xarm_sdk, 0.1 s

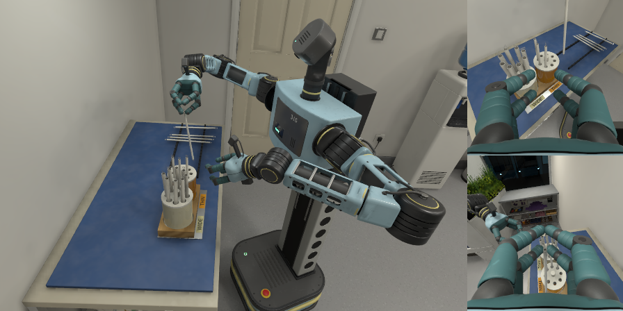R 473 -67 391, 43 86 -29, 88 -47 -10, 0, tips 18 -7 131, 19 7 131, -19 9 132, -19 -10 132. L 423 106 263, 38 -76 -53, -89 -45 0, 27, tips 19 21 131, 19 -22 131, -19 -22 131, -19 22 131. Base. Camera 668 727 795, -35 -73 -58, -92 39 7
right.set_servo_cartesian([473.2, -66.9, 390.5, -160.7, -72.1, 43.3])
right.set_gripper_position(0)
right.move_thumb(18.5, -7.2, 130.5)
right.move_index(18.6, 7.1, 130.7)
right.move_middle(-18.6, 9.4, 131.5)
right.move_ring(-18.6, -10.0, 131.7)
left.set_servo_cartesian([423.2, 106.4, 263.2, -179.9, -58.3, -63.3])
left.set_gripper_position(205)
left.move_thumb(18.6, 21.2, 130.8)
left.move_index(18.6, -22.0, 130.7)
left.move_middle(-18.6, -21.8, 130.9)
left.move_ring(-18.6, 21.7, 131.2)
base.move(0.0, 0.0, 0.0)

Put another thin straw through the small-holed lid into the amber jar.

right.set_servo_cartesian([465.3, -37.5, 392.1, -171.8, -79.8, 59.1])
right.move_thumb(18.5, -6.5, 130.2)
right.move_index(18.6, 6.0, 130.3)
right.move_middle(-18.6, 4.8, 130.0)
right.move_ring(-18.6, -5.0, 129.9)
left.set_servo_cartesian([423.1, 106.3, 263.3, -179.8, -58.3, -63.3])
left.set_gripper_position(204)
left.move_index(18.6, -22.6, 130.7)
left.move_middle(-18.6, -21.7, 131.0)
left.move_ring(-18.6, 21.8, 131.1)
base.move(0.0, 0.1, 0.0)
